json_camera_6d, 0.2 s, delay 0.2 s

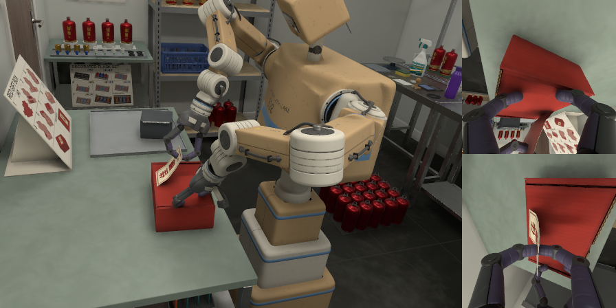R -153 15 1089, -44 88 16, 84 34 42, 0, tips 0 -8 129, 0 4 130. L -110 124 1037, -45 52 73, -73 25 -63, 48, tips 0 33 129, 0 -32 131. Base. Camera 685, 10 -88 -47
{"right": {"position": [-0.153, 0.015, 1.089], "rotation": [-0.312, -0.324, 0.893, 0.840, 0.345, 0.418], "gripper": 0.000, "thumb": [0.000, -0.008, 0.129], "index": [0.000, 0.004, 0.130]}, "left": {"position": [-0.110, 0.124, 1.037], "rotation": [0.516, 0.814, -0.268, -0.731, 0.255, -0.633], "gripper": 0.048, "thumb": [0.000, 0.033, 0.129], "index": [0.000, -0.032, 0.131]}, "base": [0.000, 0.000, 0.000]}

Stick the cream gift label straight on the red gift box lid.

{"right": {"position": [-0.135, 0.040, 1.108], "rotation": [-0.297, -0.319, 0.900, 0.883, 0.266, 0.386], "gripper": 0.000, "thumb": [0.000, 0.005, 0.120], "index": [0.000, -0.018, 0.113]}, "left": {"position": [-0.109, 0.127, 1.039], "rotation": [0.520, 0.810, -0.271, -0.732, 0.258, -0.631], "gripper": 0.049, "thumb": [0.000, 0.033, 0.130], "index": [0.000, -0.032, 0.131]}, "base": [0.000, 0.000, 0.000]}
